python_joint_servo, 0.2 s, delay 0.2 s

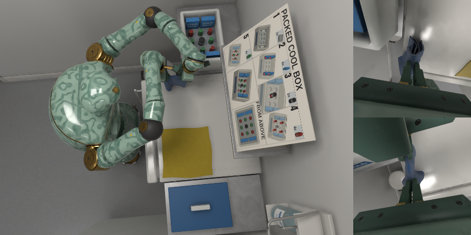R joints 143 -12 -95 85 -102 98 -113, 447 145 126, 28 3 -96, -3 -100 -4, 4. L joints 130 28 -95 88 -109 135 10, 516 143 125, -26 4 -96, -3 -100 -4, 8. Torso joints 154. Base. Camera 470 -306 1277, 1 21 -98, 100 -5 0
right.servo_j([2.493, -0.205, -1.650, 1.487, -1.773, 1.719, -1.969])
right.gripper.move(0.004)
left.servo_j([2.270, 0.496, -1.654, 1.528, -1.907, 2.355, 0.178])
left.gripper.move(0.008)
torso.move(0.154)
base.move(0.000, 0.000, 0.000)

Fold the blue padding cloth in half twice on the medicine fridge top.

right.servo_j([2.450, -0.067, -1.655, 1.694, -1.809, 1.653, -1.863])
right.gripper.move(0.000)
left.servo_j([2.223, 0.393, -1.637, 1.505, -1.920, 2.321, 0.277])
left.gripper.move(0.004)
